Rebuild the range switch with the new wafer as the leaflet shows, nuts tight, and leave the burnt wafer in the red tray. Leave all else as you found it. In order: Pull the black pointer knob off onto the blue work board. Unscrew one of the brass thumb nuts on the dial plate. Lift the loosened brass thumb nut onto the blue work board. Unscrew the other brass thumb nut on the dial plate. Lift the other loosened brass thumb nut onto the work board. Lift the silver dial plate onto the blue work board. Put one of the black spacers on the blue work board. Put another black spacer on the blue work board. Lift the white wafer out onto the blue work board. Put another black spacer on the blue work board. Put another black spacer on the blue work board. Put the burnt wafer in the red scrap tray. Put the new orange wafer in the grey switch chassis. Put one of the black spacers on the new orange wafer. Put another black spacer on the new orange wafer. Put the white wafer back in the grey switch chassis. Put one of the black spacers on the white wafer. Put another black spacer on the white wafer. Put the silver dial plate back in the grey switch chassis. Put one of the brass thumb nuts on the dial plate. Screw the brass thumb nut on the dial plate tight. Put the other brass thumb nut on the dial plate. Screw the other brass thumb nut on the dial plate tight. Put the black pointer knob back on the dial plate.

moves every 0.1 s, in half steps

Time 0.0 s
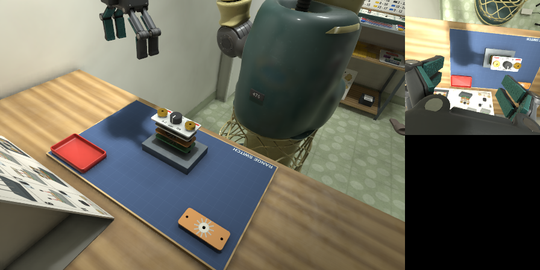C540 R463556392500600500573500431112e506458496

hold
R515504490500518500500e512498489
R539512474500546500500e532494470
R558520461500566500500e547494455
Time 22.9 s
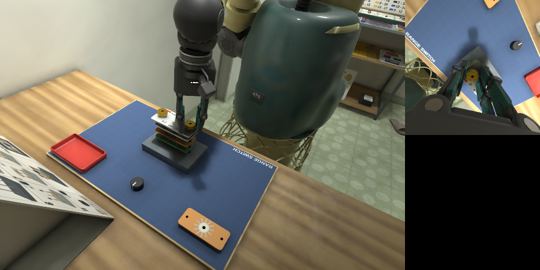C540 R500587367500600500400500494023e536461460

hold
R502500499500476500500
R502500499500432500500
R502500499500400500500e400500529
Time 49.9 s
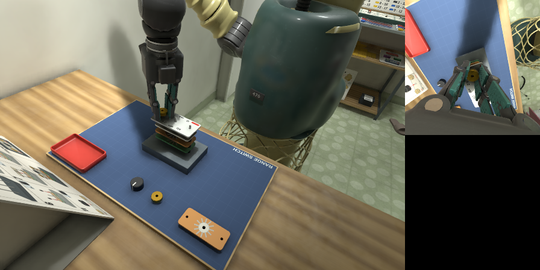C540 R482588378499600500593501537022e443500488

R501496498500394500500
R500496500500392500500e464550495
R500496500502392501500
R501496498502392501500e471546493
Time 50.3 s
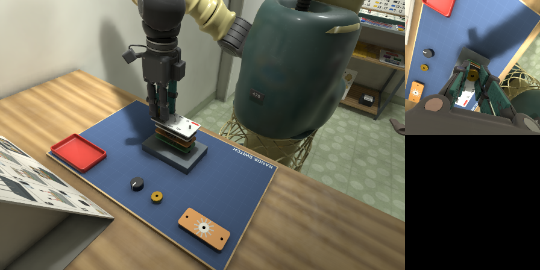C540 R482588378499600500537500593022e435511487

R501496498500392500500
R501496498501392498500e475544493
R501496498500394500500
R501496498500394500500e479540492
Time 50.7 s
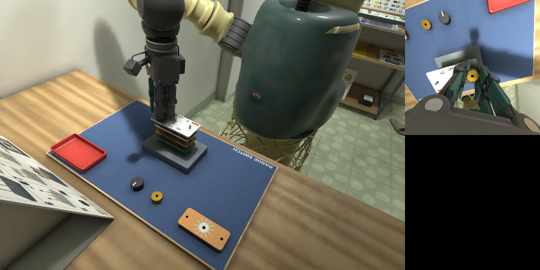C540 R482588378500600500448500585022e429520485

R501496498500396500500
R501496498500398500500e484536491
R501496498500396500500
R501496498500396500500e486534490
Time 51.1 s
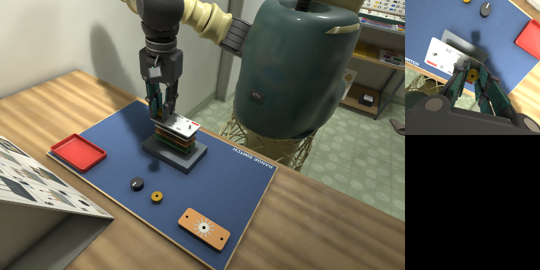C540 R482588378500600500403500523022e425529484

R502496499500396500500
R502496499500420500500e492524491
R502496499500464500500
R502496499500492500500
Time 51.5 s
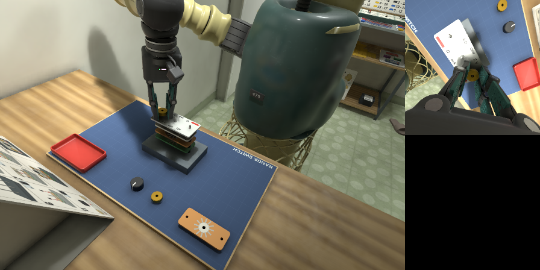C540 R482588378500600500403500477022e423534482

hold
hold
R501496498500500500515
R502496499500500500511
hold
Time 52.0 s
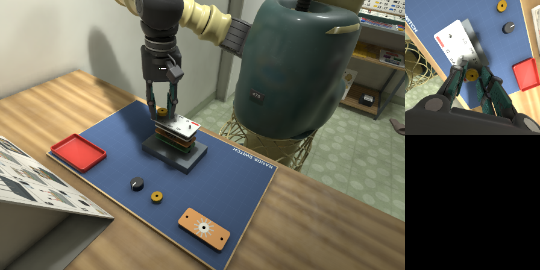C540 R482587377500600500403500477036e423534482

hold
R502502501500524500500
R500500500500566500500e507480504
R502498501500594500500
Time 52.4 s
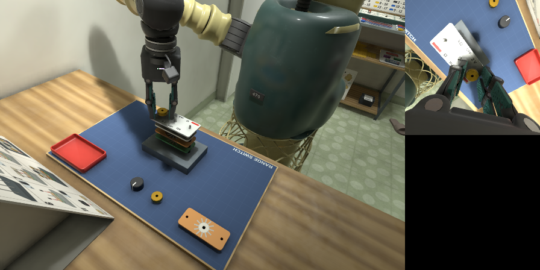C540 R482587378500600500400500500033e424532483

R502500501500602500500e514466508
R502500501500604500500
R500498500500604500500e517466507
R501498498500602500500
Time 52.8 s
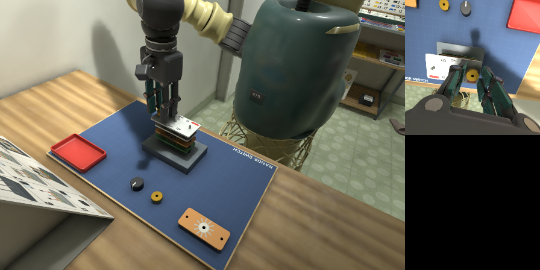C540 R482587378500600500423499564033e428524485

R500500500500602500500e519462508
R500498500500606500500e519462508
R502498501500608500500
R502500501500608500500e525458507
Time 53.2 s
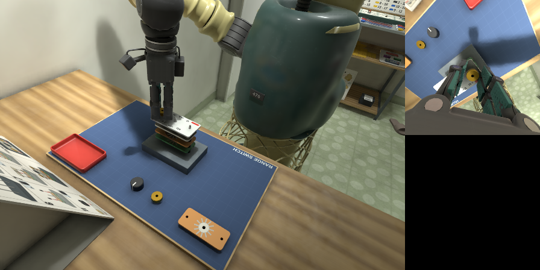C540 R482587378500600501492499600033e432515486

R502498501499608502500
R500498500499608502500e530456505
R501498498500608500500
R501500498498606499500e534454504
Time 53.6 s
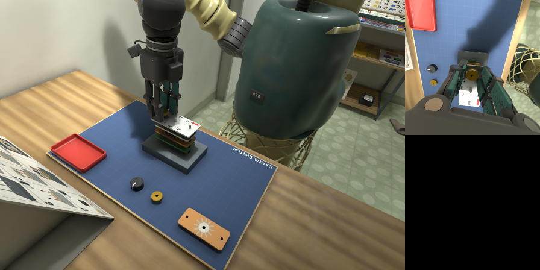C540 R482587378499600500568500573033e439505487

R500498500500608500500
R501498502500612500500e543448502
R502498501500612500500
R500500500500614500500e552446499
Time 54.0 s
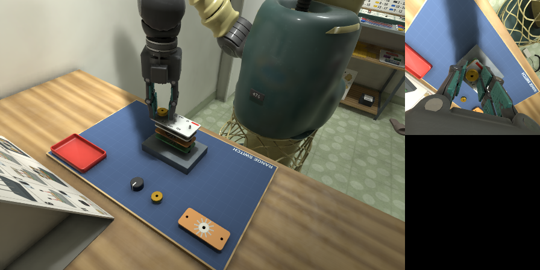C540 R482587378499600501599501487033e449494488

R501500498500612500500
R500500500500612500500e564444494
R502498501500612500500e569444493
R502498501500614500500e574444491
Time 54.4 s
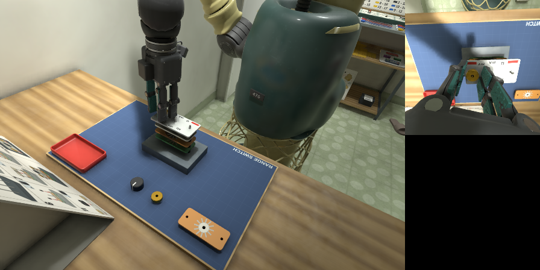C540 R482587378500600501564501423033e463481486

R500500500499614502500
R500500500499612502500e587448482
R502498501500612500500
R500500500500612500500e595456476
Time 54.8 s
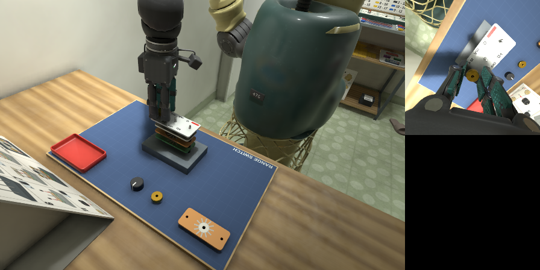C540 R482587378499600501481501402033e482470482

R500500500500612500500
R500500500500612500500e603466468
R500500500500612500500e605472464
R500500500500612500500e608478461
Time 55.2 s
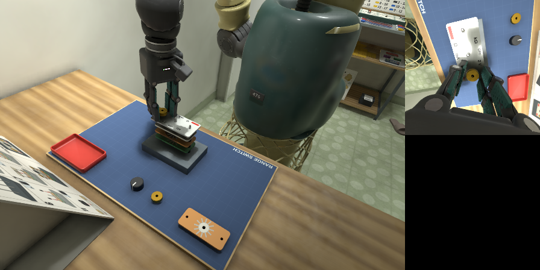C540 R482587378500600500408500460033e504462475

R502498499499588502500e584486469
R502498501499540502500
R498500501500510500467
hold
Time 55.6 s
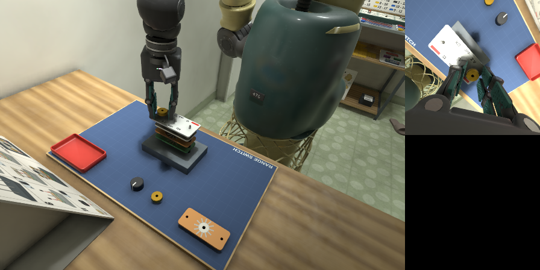C540 R482587378500600500400500500031e515460471

hold
hold
R500500500500472500500
R500500500500426500500
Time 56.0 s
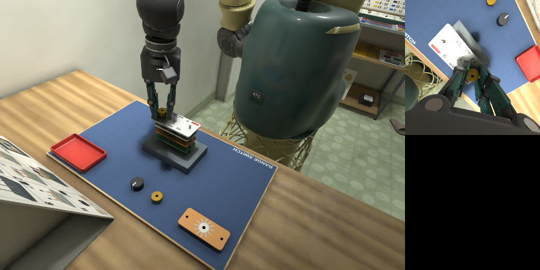C540 R482587378500600500400500491022e513461472

R500500500500396500500e404518536
R500500500500388500500e388526540
R501498498501386498500
R502498499501386498500e390542534
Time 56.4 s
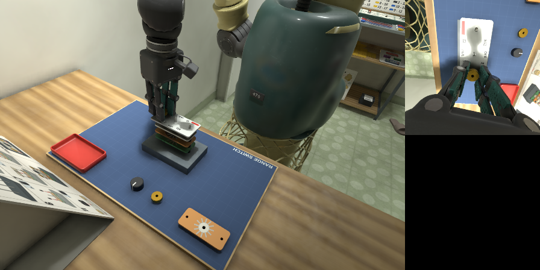C540 R482587378499600501439500421022e492465479

R502498499499386498500
R500498500499388496500e396552527
R502498501501386498500e398556522
R502498501501388498500
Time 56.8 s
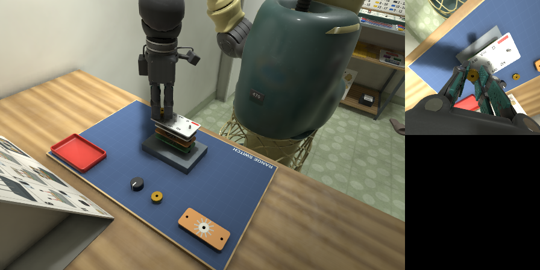C540 R482587378498600501521501402022e470476485

R502498501501388498500e417560513
R500498500501388498500
R500498500501386498500e429562508
R500496500501388498500e434562505
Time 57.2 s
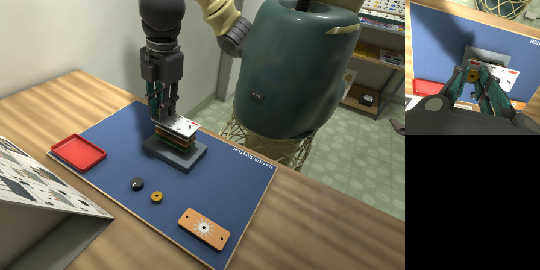C540 R482587378499600501588501452022e454489487

R500496500501386498500e439560503
R500496500500386500500e446558500
R500496500500388500500
R500496500500392500500e459552498
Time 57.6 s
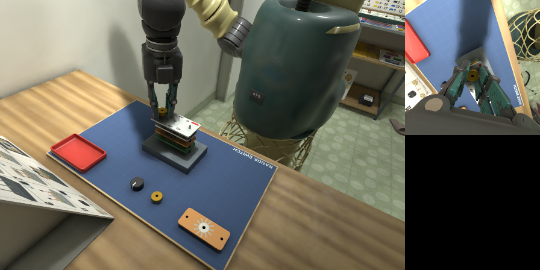C540 R482587378499600500593501536022e442501488

R500496500500392500500
R500496500500392500500e466548496
R500496500500392500500
R501496498500392500500e473546494
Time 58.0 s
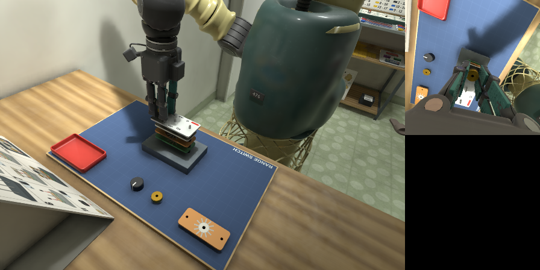C540 R482587378499600500536500593022e434512487

R501496498502394501500
R501496498502392501500e478542491
R501496498500392500500
R501496498500392500500e479540492
